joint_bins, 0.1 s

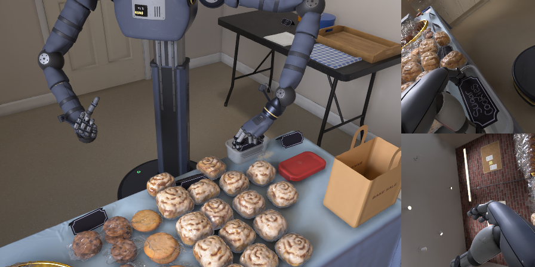R joints 31 29 -89 67 -123 -87 -57, 456 -98 238, -4 50 87, 100 8 0, 92, tips 15 -7 124, 21 100 125, 4 100 125, -12 101 122, -28 100 104. L joints -2 88 -56 100 -30 22 81, 275 405 53, -12 -7 -99, -64 77 2, 90, tips 14 9 123, 23 -103 123, 5 -88 125, -10 -43 56, -22 -42 51. Torso joints 778. Camera 1399 461 835, -81 -17 -55, -21 98 1

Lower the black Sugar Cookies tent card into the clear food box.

128 128 128 128 128 128 128 245 128 128 128 128 128 128 128 128 128 128 128 128 128 128 128 128 126 128 126 127 129 128 199 128 128 128 128 128 128 128 128 128 128 128 128 128 128 128 128
